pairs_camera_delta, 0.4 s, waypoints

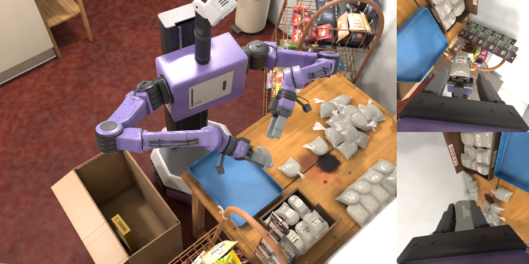R 227 106 1344, 89 42 19, -26 11 96, 36. L 258 9 1345, -35 94 -5, 8 -2 -100, 67. Base. Camera 2178, 1 -53 -85

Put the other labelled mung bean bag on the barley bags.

R: position x=-4 y=-6 z=-8 rotation rx=+5.5 ry=+5.7 rz=-0.4 grip=-1 | L: position x=-32 y=+52 z=-6 rotation rx=+0.1 ry=-4.6 rz=+1.1
